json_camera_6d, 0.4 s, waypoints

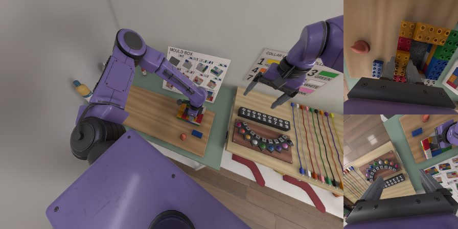R 344 -65 444, 0 51 86, -79 -53 31, 94. L 126 15 723, 0 50 86, 39 -80 46, 31. Base. Head 38 59. Camera 703, 0 -51 -86
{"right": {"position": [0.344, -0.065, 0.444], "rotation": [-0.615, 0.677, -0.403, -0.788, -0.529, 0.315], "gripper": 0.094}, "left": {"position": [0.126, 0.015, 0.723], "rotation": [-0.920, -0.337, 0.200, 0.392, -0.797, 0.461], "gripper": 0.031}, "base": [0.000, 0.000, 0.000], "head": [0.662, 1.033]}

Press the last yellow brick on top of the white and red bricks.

{"right": {"position": [0.344, -0.065, 0.444], "rotation": [-0.616, 0.677, -0.403, -0.788, -0.529, 0.315], "gripper": 0.094}, "left": {"position": [0.125, 0.016, 0.722], "rotation": [-0.923, -0.334, 0.193, 0.386, -0.792, 0.472], "gripper": 0.041}, "base": [0.000, 0.000, 0.001], "head": [0.662, 1.033]}
